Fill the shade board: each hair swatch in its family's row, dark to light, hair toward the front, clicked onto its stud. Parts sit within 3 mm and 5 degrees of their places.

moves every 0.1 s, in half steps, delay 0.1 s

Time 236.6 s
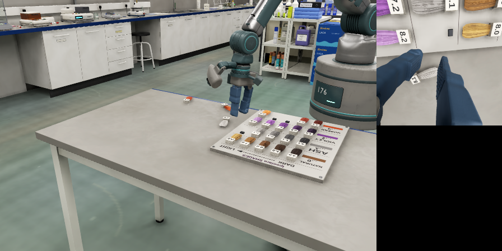C524 R544612526493600496412492453031e607477558

R486498555500560500500
R486498555502560500500
R486496555502560500500
R484496553500558500500
R487498547500552502500
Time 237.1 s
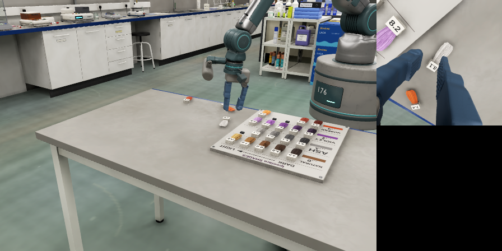C524 R539612540492600500401492508031e604476564

R489500539502544502500
R495510528502530500500
R496520518500520500500
R499516510500510500500
hold
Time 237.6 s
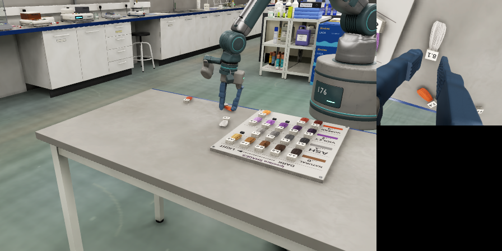C524 R537616547492600502406492534031e602479567

hold
hold
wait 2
R502498498
hold
R502498498
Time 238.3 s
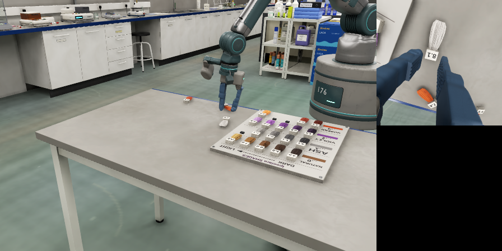C524 R537616547492600503406492534031e602479566

hold
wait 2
R502524500500500500504
R500550502
R500550502
R502532500
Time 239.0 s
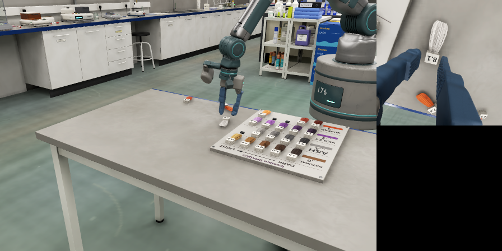C524 R537623547493600503406492534035e599485565

R504516500
R502506500
R502502500
hold
hold
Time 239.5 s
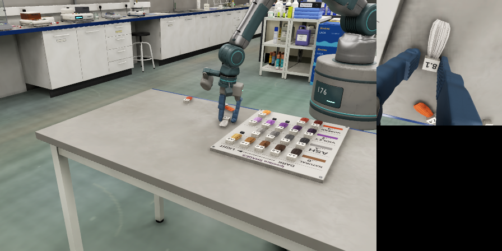C524 R537627547492600503406492534035e598487565

hold
R502496500500500500465
hold
hold
hold
hold
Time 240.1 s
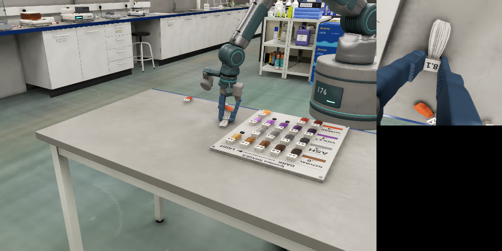C524 R537627547493600503406492534025e598487565

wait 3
R502478500
R502458500500498500500
R505448494500486500500
R508450487500472500500
R510460479500458500500
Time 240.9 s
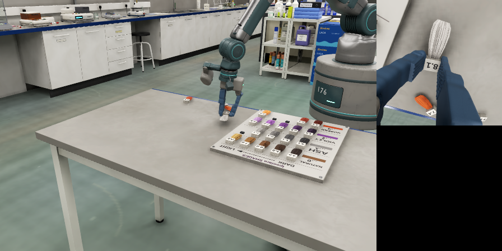C524 R538618546492600502404492526025e601480566

R513472473500446500500
R511484471498440500500
R514492469498440500500
R514496469500440500500
R513496471500438500500
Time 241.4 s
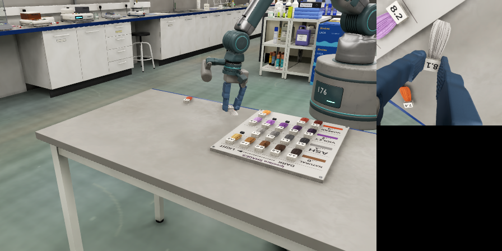C524 R540613539492600497404492474025e604477563

R513498471498438500500
R513498471498440500500
R513498471498440500500
R515496472500440502500
R515496472500440502500
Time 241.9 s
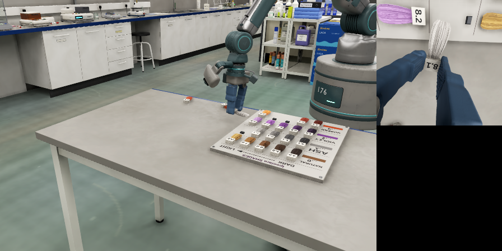C524 R544614531495600493434491425025e605477560

R513496471498440500500
R513498471498438500500
R515498472500438500500
R515498472500440500500
R513496471500440500500
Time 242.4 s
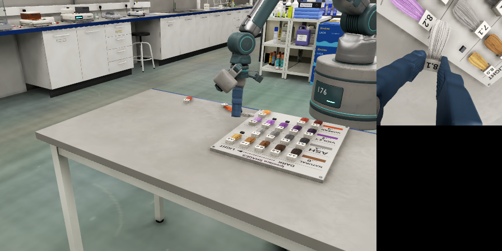C524 R547613522499600491486491401025e606479557

R513496471500440500500
R515496474500440500500
R515498474498440500500
R515498474500438500500
R513498473500438500500
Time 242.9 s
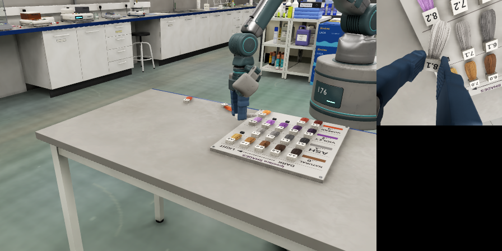C524 R551613515505600491543490410025e607481552

R513498473500442500500
R513506477500450500500
R510516483500460500500
R505528491498476500500
R503528494498488500500
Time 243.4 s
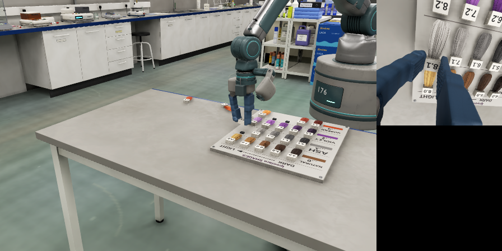C524 R553616508508600495579491439025e606486548

R502518498500494500500
hold
R502496502500500502500
hold
hold
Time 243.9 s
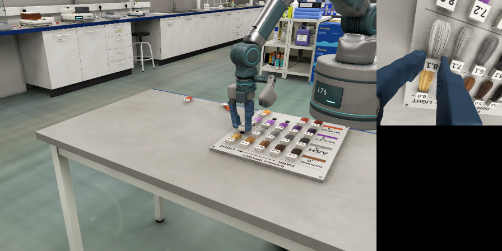C524 R553620508508600495581491443025e606487547

hold
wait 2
R502498504
hold
R502496502
hold
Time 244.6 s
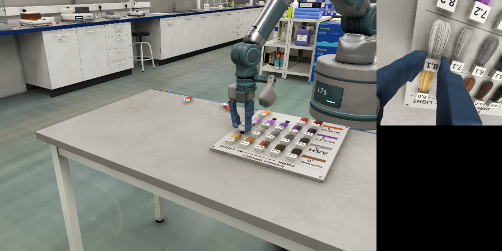C524 R553620508508600495581491442025e606487547

hold
R502500502
R502506504
R502508504
R500508502
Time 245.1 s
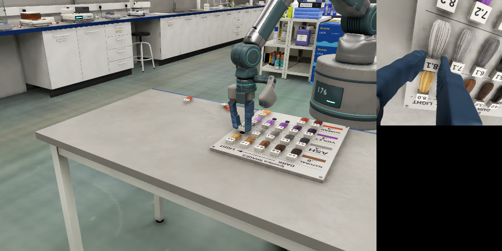C524 R553621508508600495581491442025e605488547

R500508500
R502510500
R502510502
R502508502
R502510500
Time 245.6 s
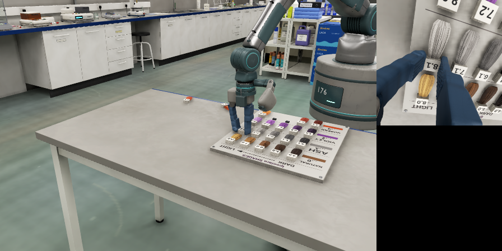C524 R553623508507600495581491442025e605490547

R502514500
R502520500
R502522500500500500500
R502498500
hold
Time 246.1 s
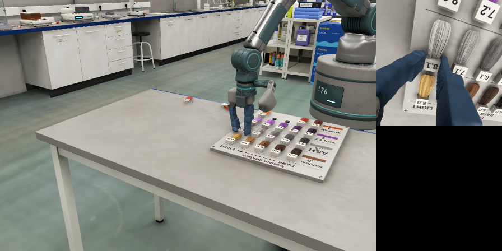C524 R553624508507600495581492442025e605490546

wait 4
R502494500
R502490500
hold
hold
R502492500500500500510
R504492500
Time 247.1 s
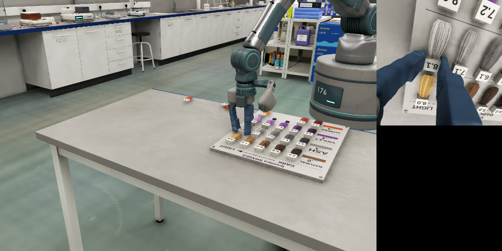C524 R553624508507600495581491442025e605490546

hold
hold
hold
hold
hold
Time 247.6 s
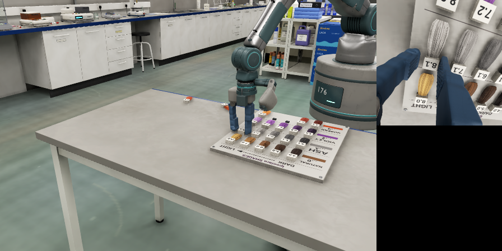C524 R554623508507600495581491442035e605489546

hold
R502476502
R499456506
R489446523500498500500
R479450542500494500500
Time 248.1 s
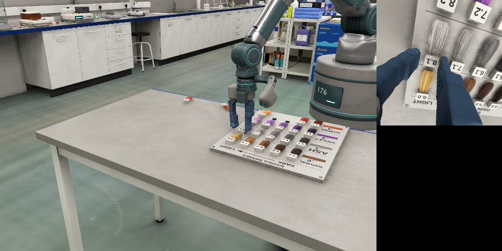C524 R553617509507600495581492443035e607484549

R466468567500492500500
R458488586500490500500
R455498593500490500500
R455498593500490500500
R455498591502490500500
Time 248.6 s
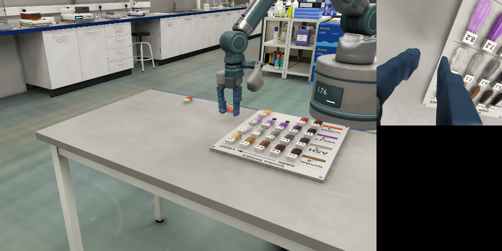C524 R543612529507600495586491450035e601482562

R453498591502490500500
R455498591502490500500
R455498591502490500500
R455496591500490500500
R455496591500490500500
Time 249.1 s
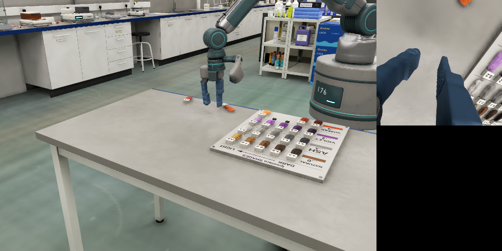C524 R530612554508600496591491459035e595486575

R457498592502490500500
R455498591502490502500
R455498589502490502500
R455496589502492500500
R455498589502490500500
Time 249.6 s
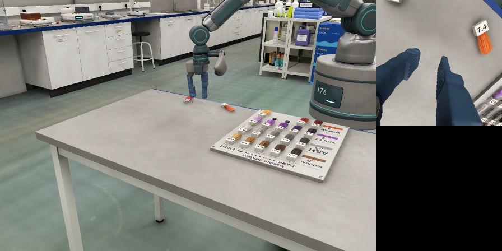C524 R517612579509600496594491468035e589494589

R458498588502490502500
R463498578502492502500
R471498563502494500500
R479510544500494500500
R486520531
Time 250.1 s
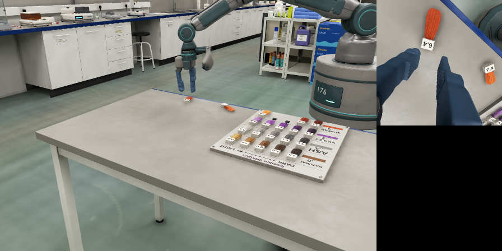C524 R506613600509600497596490475035e585506599

R494516515
R500504504502500502500
hold
hold
hold
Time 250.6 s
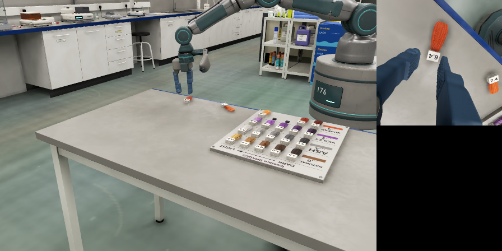C524 R504616603509600498597491476035e584508600

hold
R504496498
R504494496
hold
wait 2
R508524497
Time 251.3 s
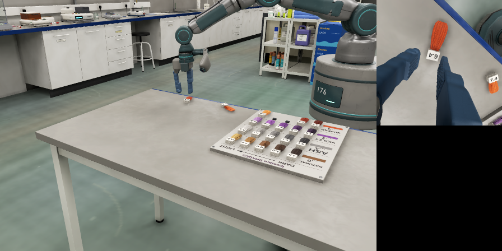C524 R504616603508600498597491476035e584508600

R513550495500502500500
R510550497
R506532499
R504514498
R504506498
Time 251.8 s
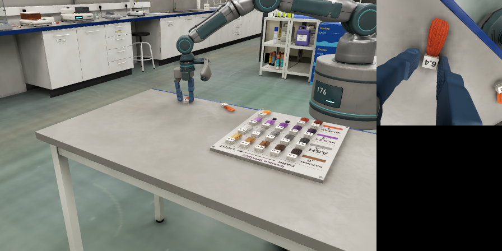C524 R506626602509600498596491475035e583514600

R502500498
hold
hold
hold
R504496500500500500465
hold
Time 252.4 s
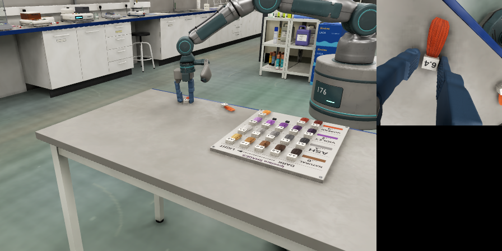C524 R506627602509600498596491475033e583514600

hold
R502498498
hold
hold
hold
R504478498
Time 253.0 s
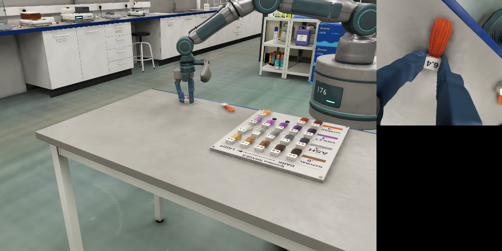C524 R506627602509600498596491475025e583514600

R508458497
R522446486500502500500
R539448472500504500500
R562458455500506500500
R579468441498508498500
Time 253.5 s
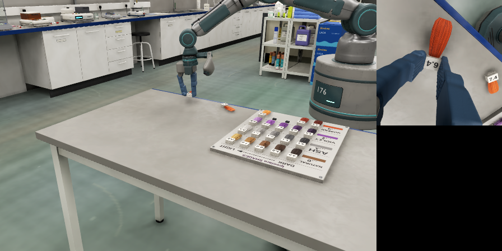C524 R511616598508600497596492473025e588497597

R586478437498508498500
R586486437498508498500
R588492438498508498500
R586496435500508498500
R586496435500508500500
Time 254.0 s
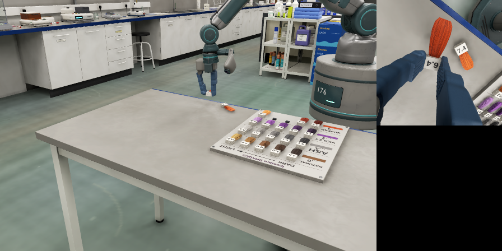C524 R534612581508600496594491466025e597479588

R586496435498508500500
R588496438498508498500
R588498438498508498500
R586498437498508498500
R586496437498510498500
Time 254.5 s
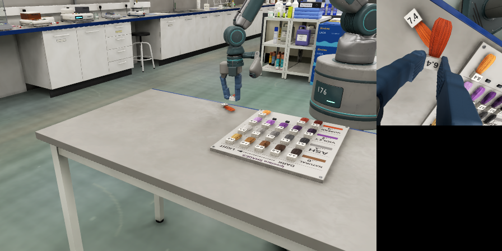C524 R558612564508600496591491459025e606468577

R586496437498508500500
R586498437498508500500
R586498437498508498500
R586498437498508498500
R586496437498508498500
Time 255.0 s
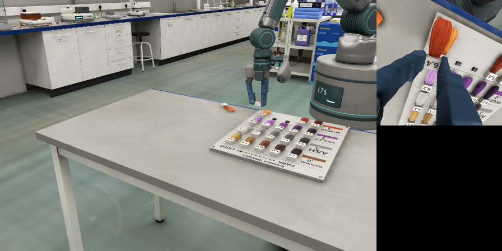C524 R581612547508600495587491451025e616462566

R584498439498508500500
R572508448498508500500
R557518458
R535526474498502498500
R518528486
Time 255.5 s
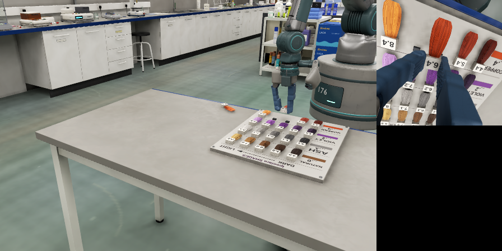C524 R599615533507600494584491446025e622462555

R507518495498502500500
hold
R502498502500500500500
hold
hold
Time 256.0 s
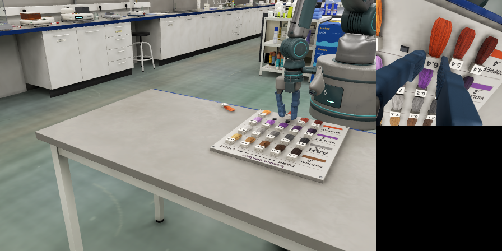C524 R601618532508599494583490445025e621464553

hold
R502496502
R502500502
R500504504
R500508504500500502500
R500510504
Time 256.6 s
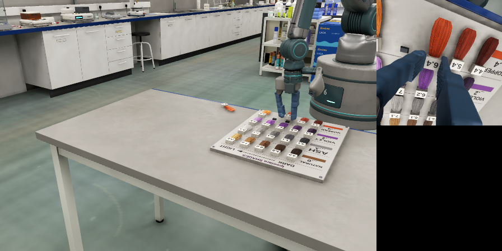C524 R600620532508600494583490445025e621465553

R502510504
R502508502
R502508502
R502510500
R500510500
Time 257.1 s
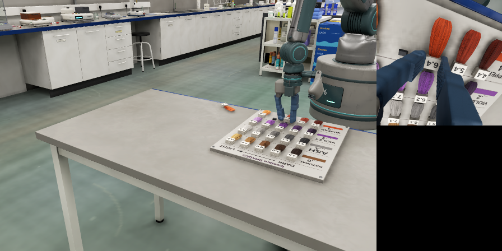C524 R601623533507600494583491445025e619467552

R500508502
R500514502
R500518500
R500498500
hold
